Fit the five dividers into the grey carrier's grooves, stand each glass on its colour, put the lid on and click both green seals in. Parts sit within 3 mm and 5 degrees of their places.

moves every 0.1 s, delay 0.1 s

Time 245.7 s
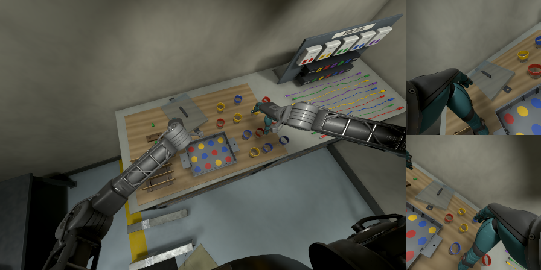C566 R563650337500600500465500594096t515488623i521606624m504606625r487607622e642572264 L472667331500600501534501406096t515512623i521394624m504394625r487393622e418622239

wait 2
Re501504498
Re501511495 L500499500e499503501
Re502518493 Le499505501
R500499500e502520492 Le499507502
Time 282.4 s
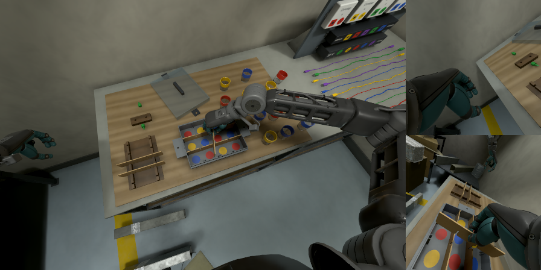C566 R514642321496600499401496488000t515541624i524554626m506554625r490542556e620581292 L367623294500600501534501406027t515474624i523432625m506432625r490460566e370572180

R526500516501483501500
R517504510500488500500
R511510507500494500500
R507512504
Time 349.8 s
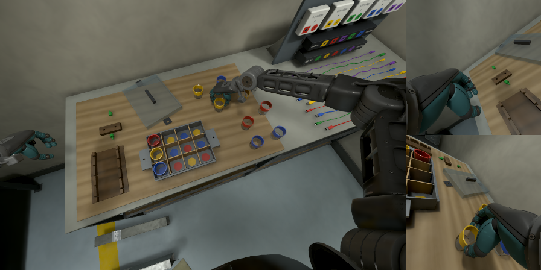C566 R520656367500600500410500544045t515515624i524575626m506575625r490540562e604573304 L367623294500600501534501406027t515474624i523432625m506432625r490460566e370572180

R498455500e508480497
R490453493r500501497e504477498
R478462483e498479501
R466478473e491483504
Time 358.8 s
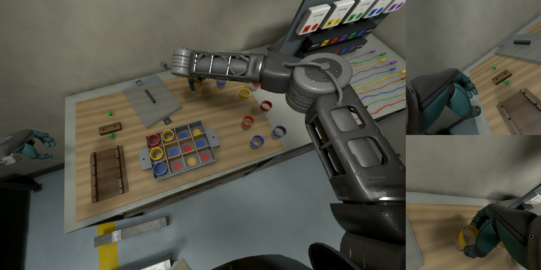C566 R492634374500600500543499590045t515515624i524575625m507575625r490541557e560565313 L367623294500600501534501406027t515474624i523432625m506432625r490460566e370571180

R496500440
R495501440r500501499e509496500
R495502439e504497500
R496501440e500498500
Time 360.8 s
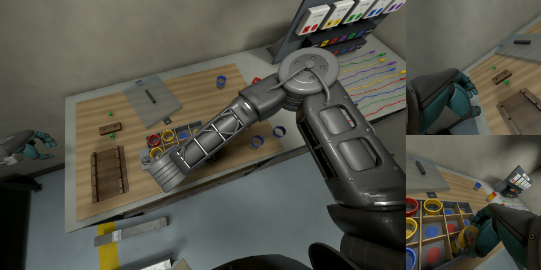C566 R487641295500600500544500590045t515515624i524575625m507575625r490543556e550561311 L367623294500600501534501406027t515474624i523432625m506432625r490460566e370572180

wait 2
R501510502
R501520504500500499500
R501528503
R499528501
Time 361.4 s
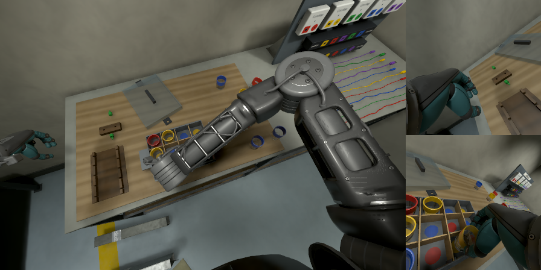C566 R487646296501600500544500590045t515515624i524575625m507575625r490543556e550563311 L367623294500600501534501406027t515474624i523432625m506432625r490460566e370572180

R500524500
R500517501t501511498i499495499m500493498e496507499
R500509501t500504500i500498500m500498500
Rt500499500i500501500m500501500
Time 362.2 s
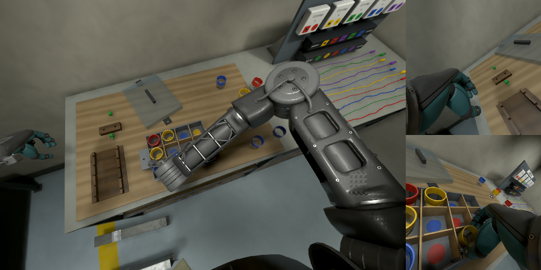C566 R487655296501600500543500590055t515510624i524580625m507581625r490542557e548568310 L367623294500600501534501406027t515474624i523432625m506432625r490460566e370572180

Rt500501500r500499506
R500493500t500499500i500503500m499502500r500499506
R501481501t500499500
R506475505500497500500r500499503
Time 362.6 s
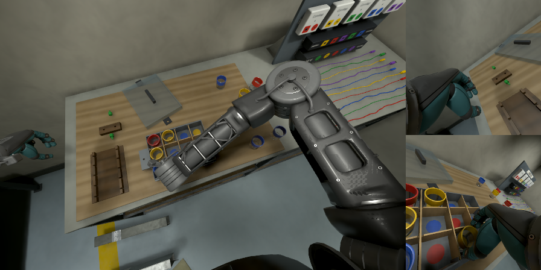C566 R487653296501600500543499590059t515509624i524584625m506584625r490541564e548568310 L367623294500600501534501406027t515474624i523432625m506432625r490460566e370572180

R513480510500491500500m500501500
R521489515500485500500e532479504
R527495518500481500500
R530498520500480500500
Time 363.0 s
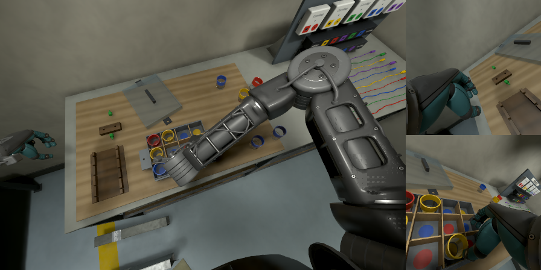C566 R495646302501600500527500596061t515509624i524585625m506585625r490540566e560559312 L367623294500600501534501406027t515474624i523432625m506432625r490460566e370572180

R531500521500480500500
R531501521500479500500e553485495
R531500521500479500500e556488491
R531499521500479500500e562500486
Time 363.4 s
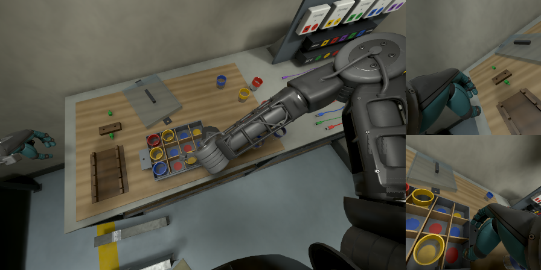C566 R507646310501600500498500600061t515509624i524585625m506585625r490540566e582553311 L367623294500600501534501406027t515474624i523432625m506432625r490460566e370572180

R531500521500480500500e569515481
R531500520500480500500e571520475
R531500520500479500500e566520469
R531500521500479500500e560520464
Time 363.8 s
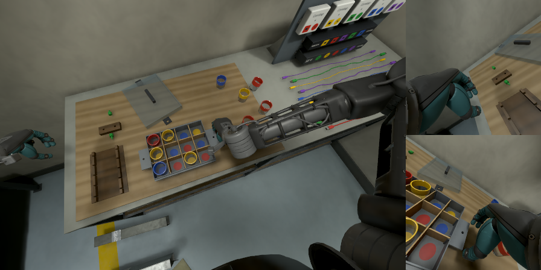C566 R517646317500600500474500597061t515509624i524585625m506585625r490540566e602557305 L367623294500600501534501406027t515474624i523432625m506432625r490460566e370572180

R531501522500480500500e553519462
R532501521500480500500e546515461
R531500521500479500500e537508464
R531500521500479500500e529506468
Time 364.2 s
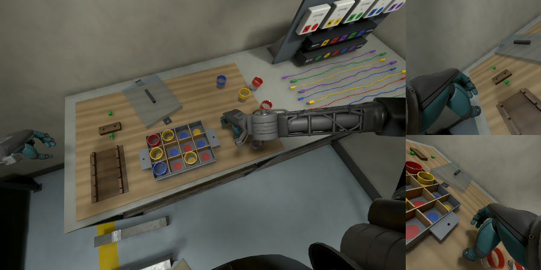C566 R531646326500600500445501583061t515509624i524585625m506585625r490540566e628565287 L367623294500600501534501406027t515474624i523432625m506432625r490460566e370572180

R531500521500479500500e524505472
R531500520500479500500
R531499521500479500500
R529499521500479500500
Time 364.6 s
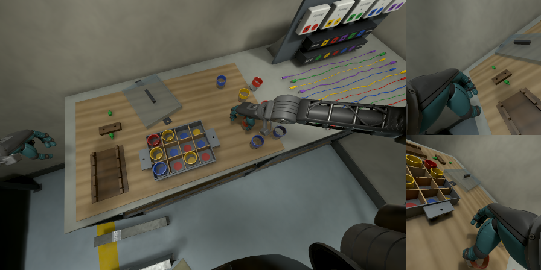C566 R541646333500600499426500567061t515509624i524585625m506585625r490540566e634566279 L367623294500600501534501406027t515474624i523432625m506432625r490460566e370572180

R528500520500480500500
R523503516501483500500
R516507511501488500500
R508508505
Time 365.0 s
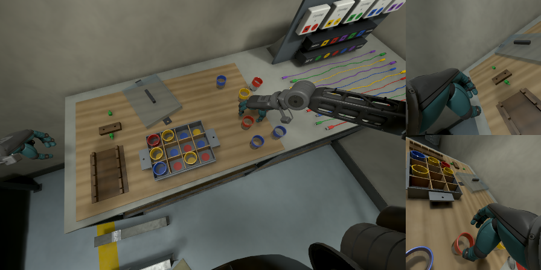C566 R552646341500600500412500547061t515509624i524585625m506585625r490540566e636567275 L367623294500600501534501406027t515474624i523432625m506432625r490460566e370572180

R503505502
hold
hold
hold
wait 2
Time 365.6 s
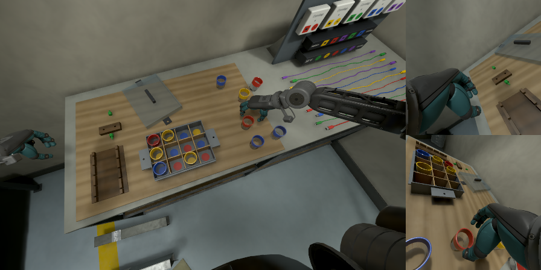C566 R553648341500600500410500544061t515509624i524585625m506585625r490540566e636567276 L367623294500600501534501406027t515474624i523432625m506432625r490460566e370572180

R499509498t500501500i500499500
R497517496500499500500t500506500i500497500m500497500
R497521496t500505500i500495500m500495500
R498518498t500505500i500495500m500495500
R500511500t500504500i500495500m500495500
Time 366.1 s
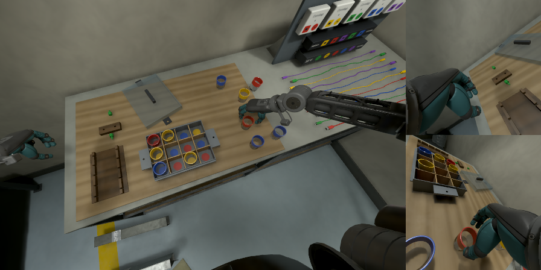C566 R552653340500600500410500543054t515513624i524582625m506582625r490540566e635568277 L367623294500600501534501406027t515474624i523432625m506432625r490460566e370572180

Rt500504500i500495500m500495500
Rt500504500i500495500m500495500
Rt500502500i500499500m500499500
Rt500508499i499498500m500498499r500500499
Rt501514498i499495499m500495498r500500497
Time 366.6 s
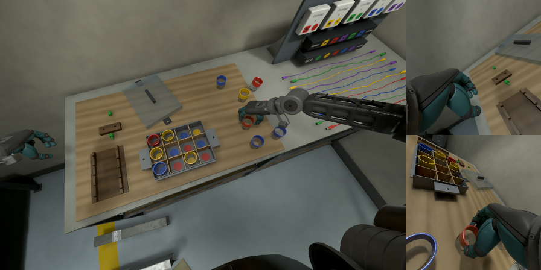C566 R552656340500600500410500544046t515516624i524577625m506578625r490540565e634568278 L367623294500600501534501406027t515474624i523432625m506432625r490460566e370572180

Rt501515498i499494499m500494498
R500500500t501515498i499492499m500492499r500500497
Rr500500497
R500493500m500492498
R500480500r500500497
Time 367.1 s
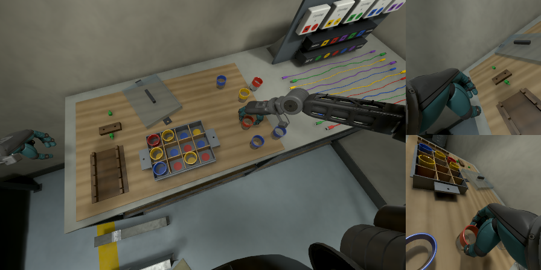C566 R552656340500600500410500544045t515517624i523576625m506577626r490540561e635568278 L367623294500600501534501406027t515474624i523432625m506432625r490460566e370572180

R499464500
R497450498r500501497
R486452491
R470465482
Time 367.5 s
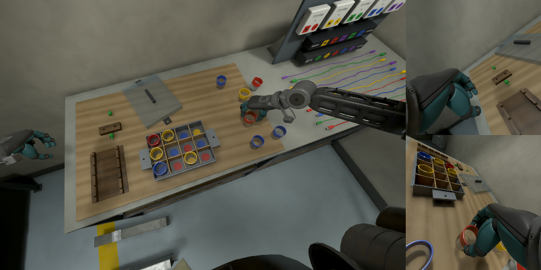C566 R552644340500600500410500544045t515517625i523576625m506577625r490540558e637567274 L367623294500600501534501406027t515474624i523432625m506432625r490460566e370572180

R455483474499500500500i500493499r500501499
R448493470
R448499468e481493526
R448500468r499501499e478491529
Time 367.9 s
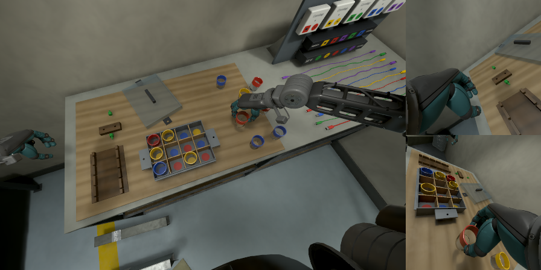C566 R537634331500600500410500544045t515517625i524576625m506577625r490542556e635565278 L367623294500600501534501406027t515474624i523432625m506432625r490460566e370572180

R448500468e472492532
R447500468e467494534
R447500468e461495535
R448499468
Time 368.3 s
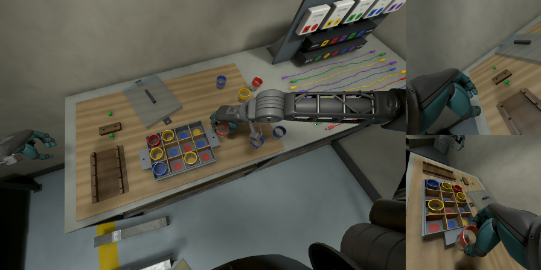C566 R514634317500600500410500544045t515517625i524576625m506577625r489543556e620562294 L367623294500600501534501406027t515474624i523432625m506432625r490460566e370572180

R448499468
R448500468
R448500468e445501528
R448500469e442502524
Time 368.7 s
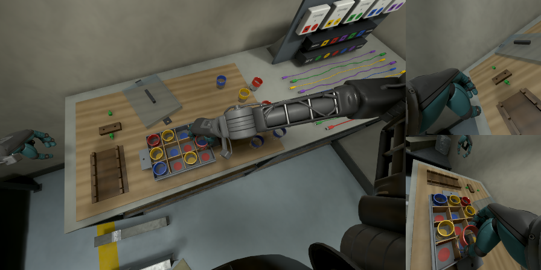C566 R496634306500600500410500544045t515517625i524576625m506577625r489543555e605562304 L367623294500600501534501406027t515474624i523432625m506432625r490460566e370572180

R450501471e441503519
R456504473e446508513
R467508479e459510508
R481516488e474512504
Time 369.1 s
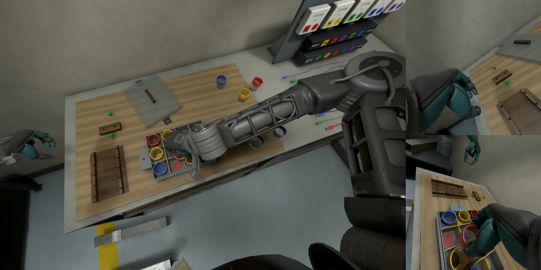C566 R475635293500600500410500544045t515517625i524576625m506577625r489543555e578564312 L367622294500600501534501406027t515474624i523432625m506432625r490460566e370572180

R492517495
hold
hold
hold
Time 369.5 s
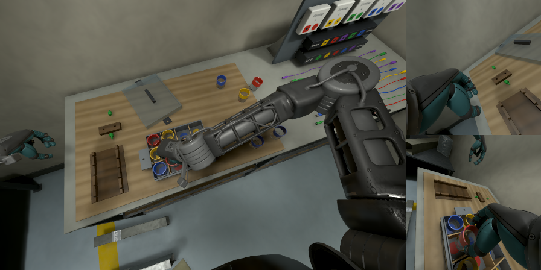C566 R471640290500600500410500544045t515517625i524576625m506577625r489543555e575567313 L367622294500600501534501406027t515474624i523432625m506432625r490460566e370572180

hold
R500500500
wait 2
R501510498
R501521497
R501530497
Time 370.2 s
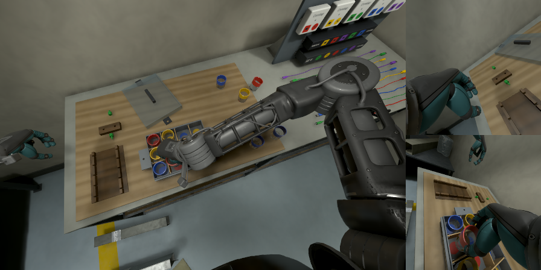C566 R471641290500600500410500544045t515517625i524576625m506577625r489543555e575568313 L367622294500600501534501406027t515474624i523432625m506432625r490460566e370572180

R500529499
R500524500
R500517500t500511498i499495499m500495499e497509499
R500510500t500504500i500498500m500498500e498502500
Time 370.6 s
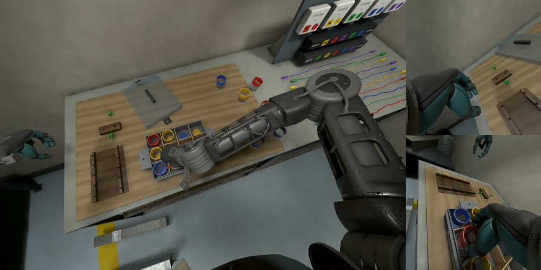C566 R471652290500600500410500544045t515517625i524576625m506577625r489543555e574575312 L367622294500600501534501406027t515474624i523432625m506432625r490460566e370572180

Rt500499500i500501500m500501500e499500500
Rt500497500i500503500m500503500
Rt500495500i500505500m500505500
Rt500495500i500505500m500505500r500498505
